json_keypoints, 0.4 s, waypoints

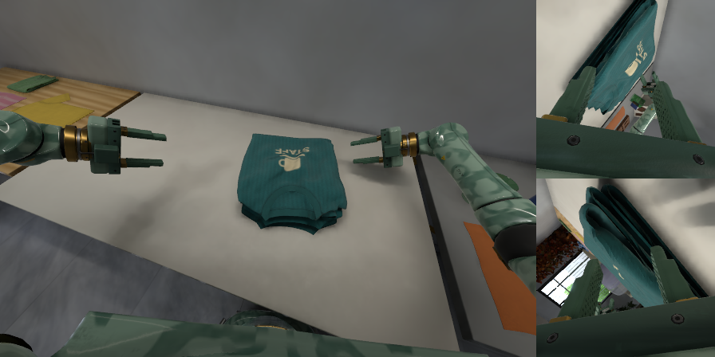R 622 -246 79, 22 85 -48, -50 -32 -80, 50. L 470 302 185, 49 -71 -51, 41 -33 85, 59. Base. Camera 166 6 487, 62 5 -78, 8 -100 0
{"right": {"points": [595.7, -348.1, 136.7, 640.0, -235.0, 107.1, 604.7, -257.6, 50.9]}, "left": {"points": [411.9, 387.5, 245.8, 486.6, 289.4, 218.3, 453.9, 315.4, 151.0]}, "base": [0.0, 0.0, 0.000]}

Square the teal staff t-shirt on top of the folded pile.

{"right": {"points": [563.5, -346.8, 141.7, 612.8, -237.6, 101.4, 555.2, -258.8, 51.4]}, "left": {"points": [412.0, 387.7, 245.7, 486.7, 289.6, 218.2, 454.0, 315.6, 150.8]}, "base": [0.0, -0.1, 0.000]}
